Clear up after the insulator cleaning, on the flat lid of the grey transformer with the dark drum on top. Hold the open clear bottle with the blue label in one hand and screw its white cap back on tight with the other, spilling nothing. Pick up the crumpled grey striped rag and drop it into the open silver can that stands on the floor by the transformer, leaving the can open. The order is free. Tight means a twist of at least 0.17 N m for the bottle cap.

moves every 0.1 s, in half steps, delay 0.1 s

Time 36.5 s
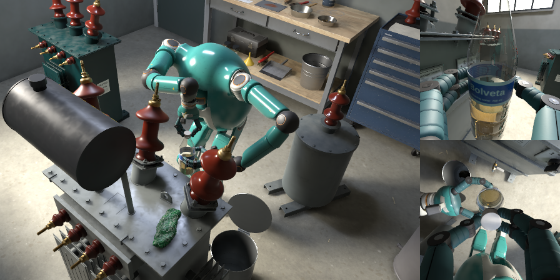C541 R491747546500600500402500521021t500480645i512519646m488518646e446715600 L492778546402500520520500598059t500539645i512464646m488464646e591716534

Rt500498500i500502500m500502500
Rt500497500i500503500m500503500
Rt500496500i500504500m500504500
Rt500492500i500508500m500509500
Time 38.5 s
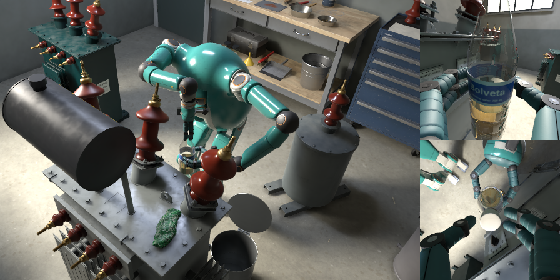C541 R490747546500600500521500402042t500470646i512529646m488529647e443706601 L492778545402500520520500598059t500539645i512464646m488464646e591716534

R498498501500396500500
R498500501500394500500
R499500498500394500500
R499500498500396500500e502496499
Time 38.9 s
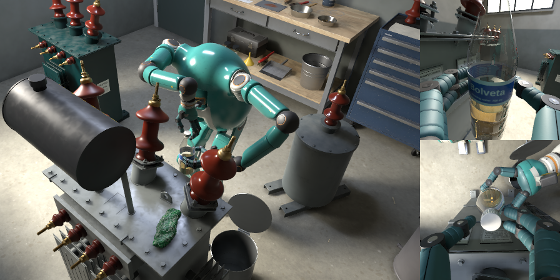C541 R490747546500600500584500446042t500470646i512529646m488529647e443706601 L492778546402500520520500598059t500539645i512464646m488464646e591716534

R500500500500396500500
R500500500500396500500
R502500499500396500500e501484502
R501500497500396500500
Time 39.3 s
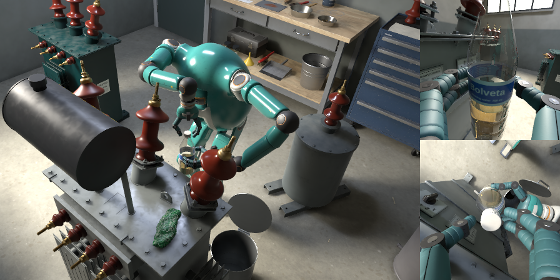C541 R490747546500600500598500522042t500470646i512529646m488529647e443707601 L492778546402500520520500598059t500539645i512464646m488464646e591716534

R499498498500396500500e501490502
R500500500500396500500
R500500500500396500500
R502502499500394500500
